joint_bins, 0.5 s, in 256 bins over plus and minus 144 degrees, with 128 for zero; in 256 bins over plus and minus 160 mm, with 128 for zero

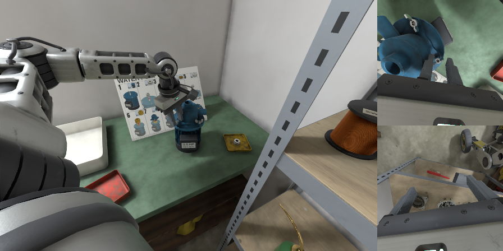R joints 46 136 -120 133 67 -25 2, 13 -457 46, 0 0 -100, 0 100 0, 110. L joints 115 74 -120 107 -89 75 -63, 430 373 182, 15 -2 -99, -99 7 -15, 27. Torso joints 435. Base. Head 39 39. Camera 107 53 520, 60 49 -63, 63 -78 0

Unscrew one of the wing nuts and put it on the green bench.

128 128 128 128 128 128 128 255 128 128 128 128 128 128 128 39 128 128 128 128 128 128
